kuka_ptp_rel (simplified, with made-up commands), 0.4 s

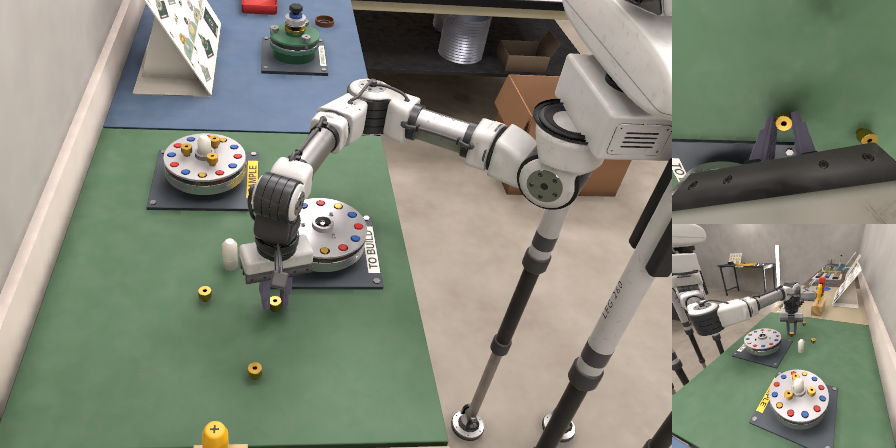R joints 38 90 -85 104 91 -94 -39, 722 123 885, 0 0 -100, 97 26 0, 22. Torso joints 598. Base. Camera 743 895 1729, -11 -75 -65, -99 7 8

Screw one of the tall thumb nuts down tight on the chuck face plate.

PTP_REL {A1 0.89, A2 2.61, A3 2.70, A4 0.49, A5 3.28, A6 -1.89, A7 -1.54}
GRIP(0.0)
